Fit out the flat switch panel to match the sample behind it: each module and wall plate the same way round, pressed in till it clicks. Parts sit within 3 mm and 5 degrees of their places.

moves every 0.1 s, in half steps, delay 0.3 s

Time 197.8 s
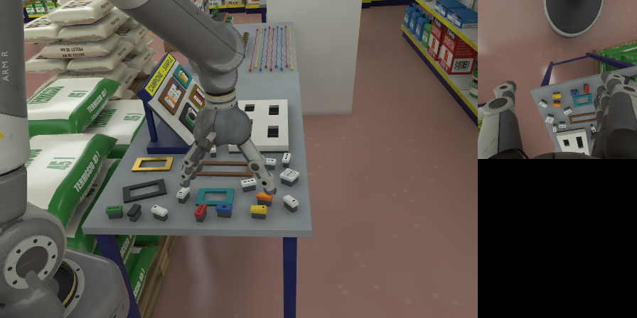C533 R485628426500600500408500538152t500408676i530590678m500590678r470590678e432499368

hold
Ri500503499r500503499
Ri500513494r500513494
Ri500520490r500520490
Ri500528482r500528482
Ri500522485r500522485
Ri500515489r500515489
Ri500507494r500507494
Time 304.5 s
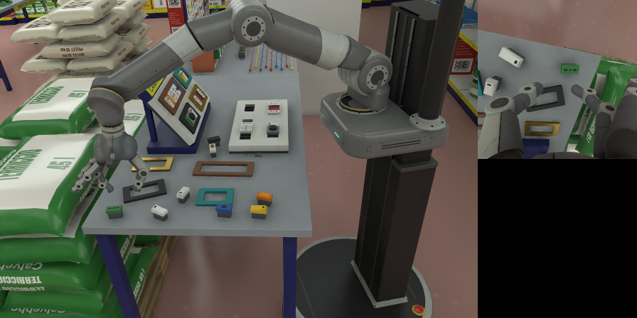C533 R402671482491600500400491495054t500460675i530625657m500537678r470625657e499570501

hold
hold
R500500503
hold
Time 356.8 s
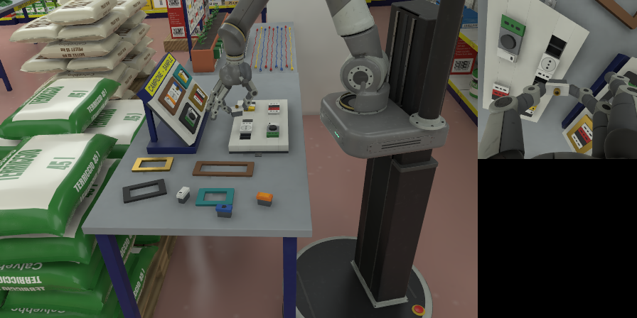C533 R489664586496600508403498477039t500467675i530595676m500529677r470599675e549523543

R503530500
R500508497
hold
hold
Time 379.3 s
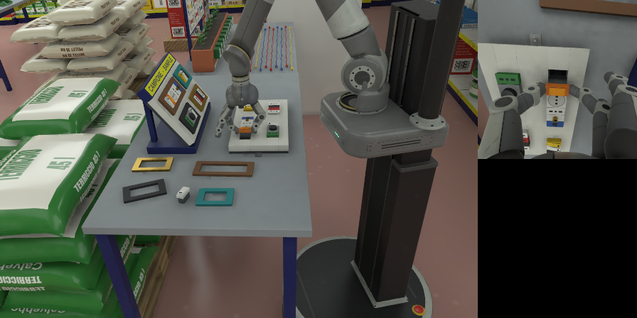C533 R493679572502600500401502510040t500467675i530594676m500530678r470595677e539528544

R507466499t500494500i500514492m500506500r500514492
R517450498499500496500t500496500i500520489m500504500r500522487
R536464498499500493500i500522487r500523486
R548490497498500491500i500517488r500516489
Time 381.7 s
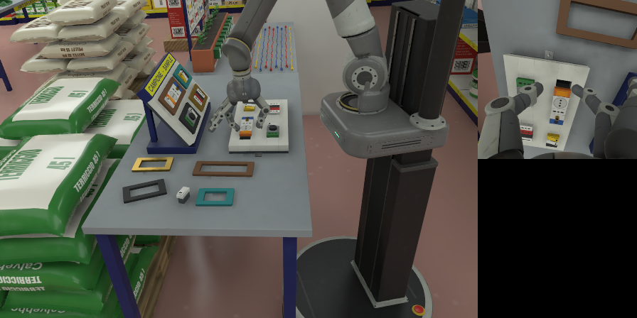C533 R494670560505600500400505497054t500461675i530625657m500538679r470625657e548523537

R431500409497450505500
R433500410497450505500
R433500410497450505500
R433500407496452504500
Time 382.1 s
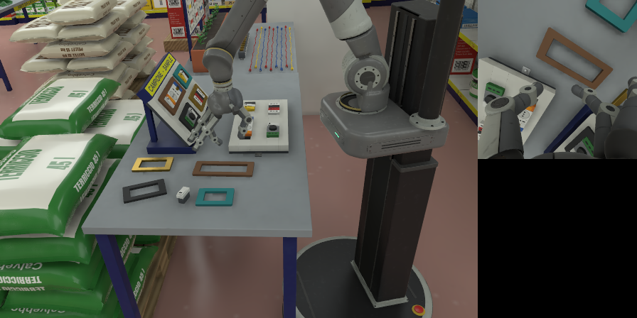C533 R479670539503600501407503462054t500461675i530625657m500538678r470625657e542525532

R431500409496452504500
R431500409496454504500
R433502410496458504500
R435506413496462504500
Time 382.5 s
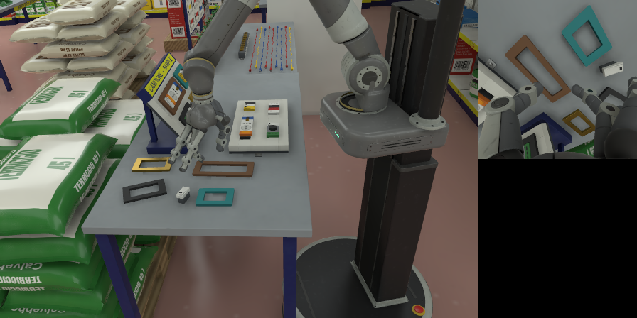C533 R463670518500600500429500430054t500461675i530625657m500538678r470625657e533529528

R440514422496468504500
R460526447497480503500
R482534474499492501500
R493522493
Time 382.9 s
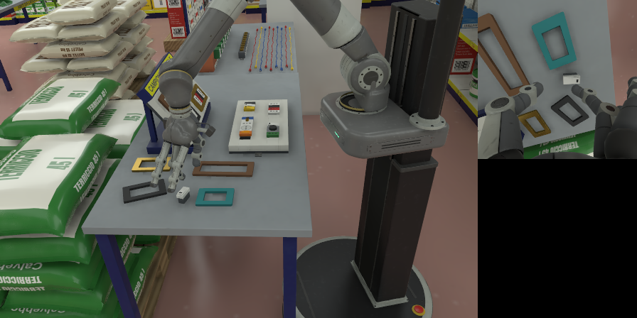C533 R449671498499600497455497411054t500461675i530625657m500538678r470625657e523536524

hold
hold
hold
R500500500
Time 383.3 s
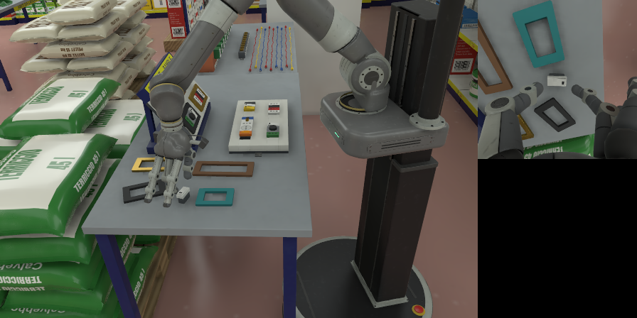C533 R444676493499600496460496408054t500461675i530625657m500538678r470625657e516543521

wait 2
R501516499
R502532496500498500500
R500536497
R499532499t500504500m500496500
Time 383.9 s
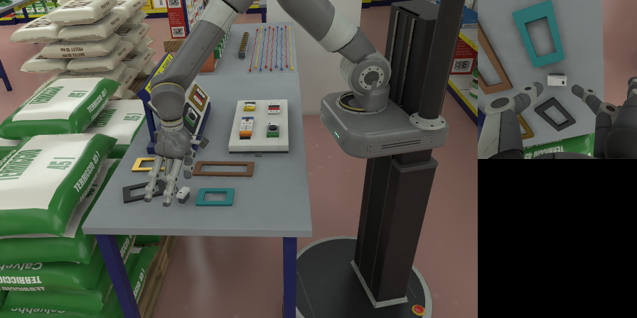C533 R444676493498600496460496408054t500461675i530625657m500538678r470625657e516542521

R500524500
R500516500t500504500m500496500
Rt500504500m500496500
Rt500504500m500496500
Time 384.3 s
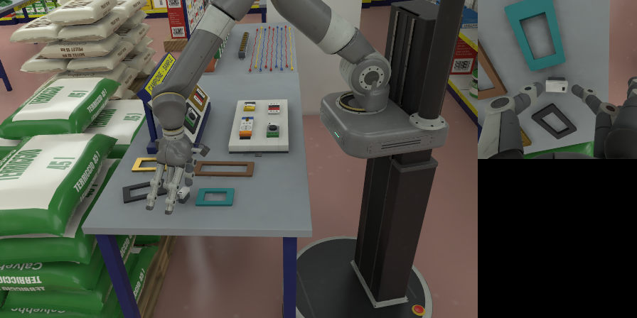C533 R444683493499600496461496408053t500461675i530625657m500537678r470625657e512546521

Rt500504500m500496500
Rt500504500m500496500
Rt500504499i500498502m500492498r500498502
Rt500510497i500495504m500484495r500494505
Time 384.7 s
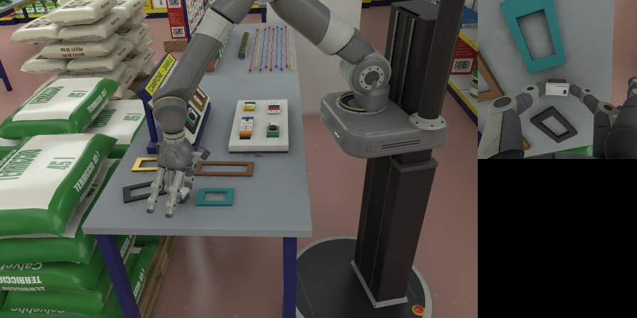C533 R444685493498600496461496408043t500466676i530625657m500532678r470625657e511547520

R500496500t500514496i500493506m500476492r500493506
R501472501500504500500t500514496i500492506m500478493r500492506
R505444506500508500500t500515496i500492506m500477493r500492506
R521430529499520499500i500492506r500492506
R538434557497532497500i500492505r500492505
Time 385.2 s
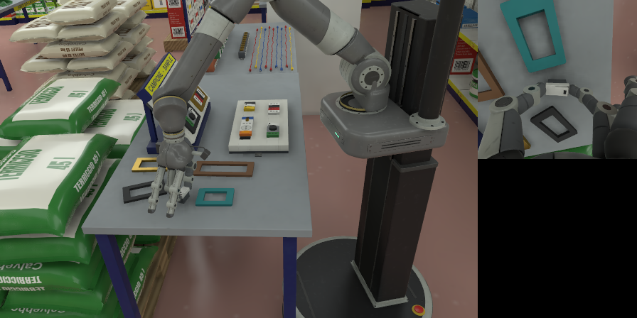C533 R444684493498600496461496408039t500468675i530619661m500530677r470619662e512547521

R551456581496540498500i500492505r500492505
R559480592495546497500i500492505r500492505
R563494597495548497500i500492505r500492505
R564500598495550497500i500492504r500492504
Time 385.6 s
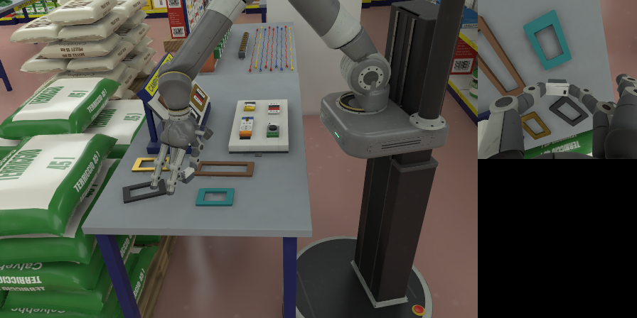C533 R450670501498600495444494417039t500468675i530610668m500530677r470609669e522537524

R566500597495550497500i500492504r500495503
R564500595496550498500i500493504r500497501
R563500597496552498500r500497501
R564500595494550500500
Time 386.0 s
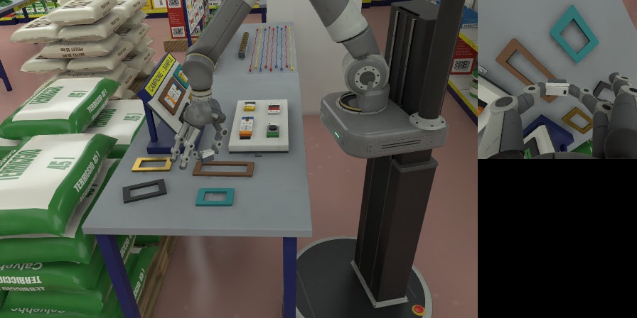C533 R464669523496600491417492445039t500468675i530600673m500530677r470600674e534529532

R564500595496546501500r500497501
R563502594497544500500
R562506593497540500500
R555512585497532500500
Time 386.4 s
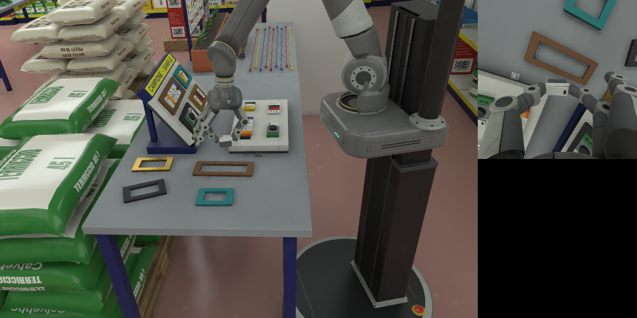C533 R479669544492599489402490481039t500468675i530595676m500530677r470596676e544524538

R539524559499520499500
R520534528
R505524509
hold
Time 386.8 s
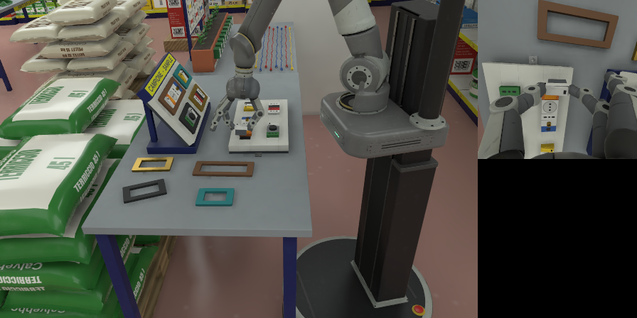C533 R492671564488599489401489509039t500468675i530595677m500530677r470595676e551523543

R500498500501500501500
R500498500
hold
hold
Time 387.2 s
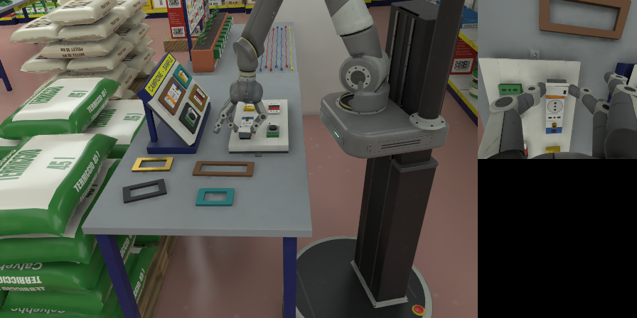C533 R493675566489599489401490510039t500468675i530595677m500530677r470595676e548524546

R501506501
R501512504499502499500
R504510507
R505508506501500499500
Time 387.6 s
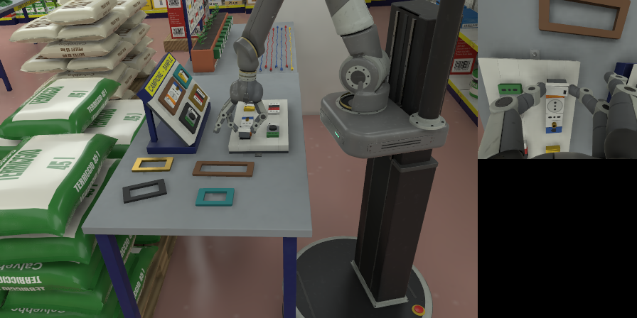C533 R493675566488599490401489511039t500468675i530595677m500530677r470595676e549524546

R501506499509500495500
R495506491515500489500
R496504493512500492500
hold
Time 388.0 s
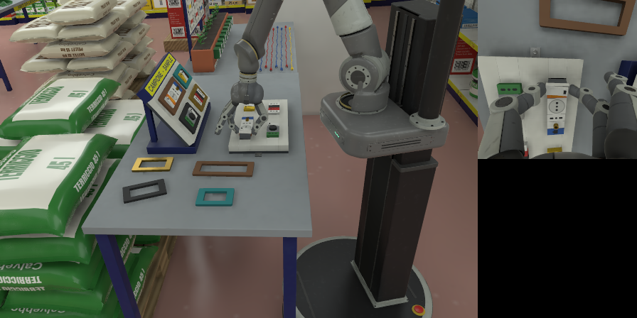C533 R494677567490599491401491511039t500468675i530595677m500530677r470595676e547525548

hold
R500500500
hold
hold
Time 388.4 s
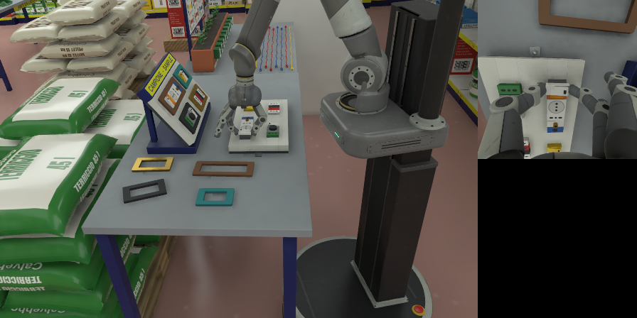C533 R493678567494600497401494511039t500468675i530595677m500530677r470595676e544525543

R499504499503500497500t500508498m500488497
R497508497506500495500t500501500m500499500
R497506497t500498500m500501500
Rt500497500m500502500
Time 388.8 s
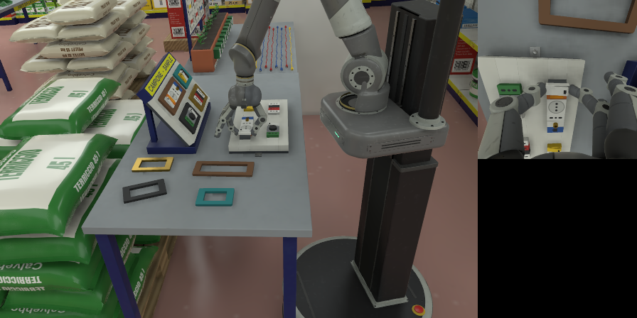C533 R493678567494600497401495511039t500468675i530595677m500530677r470595676e544525543

R500496500t500496500m500503500
R500488500t500494500i500509496m500505500r500508496
R507468499500500497500i500517491r500517491
R517452498502500493500i500517490r500517491
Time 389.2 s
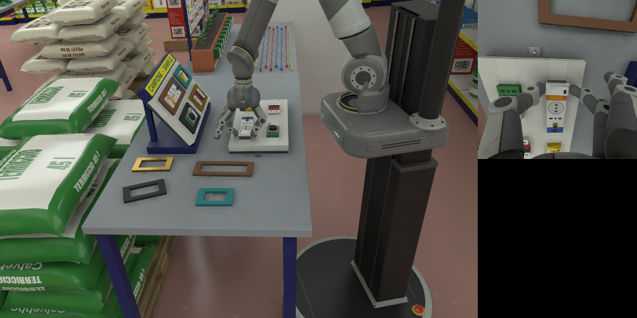C533 R493679566496600499401496511044t500466676i530595677m500533678r470595676e542526541

R534466496499500487500i500514491r500516490
R544492495498500483500i500511492r500514489
R533506500499500487500i500511491r500511491
R516512499i500507494
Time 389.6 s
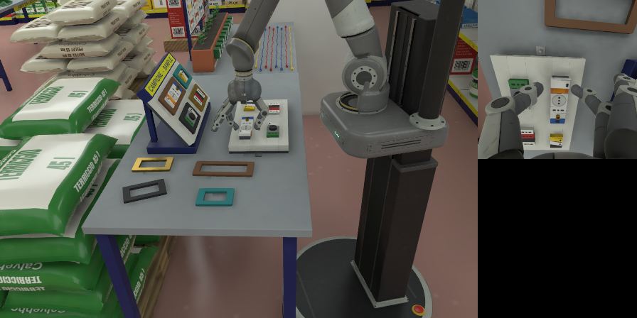C533 R496671566500600500401500511053t500461676i530611668m500537678r470611668e547523538

R504518499i500505496r500504497
R500522500i500505496
R500522500r500501499
R500520500m500502501
